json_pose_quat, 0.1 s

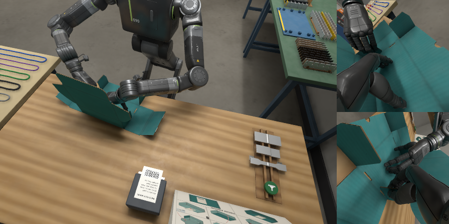R 487 -117 47, 51 0 -86, -1 100 0, 0, tips 14 40 124, 21 53 125, 4 53 125, -12 52 121, -28 51 109. L 461 17 15, 2 -3 -100, 0 100 -3, 96, tips 15 13 122, 21 -106 124, 4 -109 125, -13 -107 122, -28 -103 103. Base. Camera 884 427 762, -55 -17 -82, -36 93 5
{"right": {"position": [0.487, -0.117, 0.047], "rotation": [0.263, -0.004, 0.965, 0.001], "gripper": 0.000, "thumb": [0.014, 0.040, 0.124], "index": [0.021, 0.053, 0.125], "middle": [0.004, 0.053, 0.125], "ring": [-0.012, 0.052, 0.121], "little": [-0.028, 0.051, 0.109]}, "left": {"position": [0.461, 0.017, 0.015], "rotation": [0.008, 0.000, 1.000, -0.014], "gripper": 0.096, "thumb": [0.015, 0.013, 0.122], "index": [0.021, -0.106, 0.124], "middle": [0.004, -0.109, 0.125], "ring": [-0.013, -0.107, 0.122], "little": [-0.028, -0.103, 0.103]}, "base": [0.000, 0.000, 0.000]}

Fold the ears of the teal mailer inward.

{"right": {"position": [0.488, -0.119, 0.043], "rotation": [0.258, -0.001, 0.966, 0.001], "thumb": [0.020, 0.060, 0.116], "index": [0.020, 0.043, 0.121], "middle": [0.005, 0.047, 0.122], "ring": [-0.012, 0.048, 0.119], "little": [-0.027, 0.049, 0.109]}, "left": {"position": [0.459, 0.021, 0.002], "rotation": [0.001, 0.002, 1.000, -0.001], "gripper": 0.090, "thumb": [0.014, 0.008, 0.123], "index": [0.021, -0.106, 0.125], "middle": [0.005, -0.091, 0.128], "ring": [-0.013, -0.106, 0.121], "little": [-0.029, -0.104, 0.102]}}
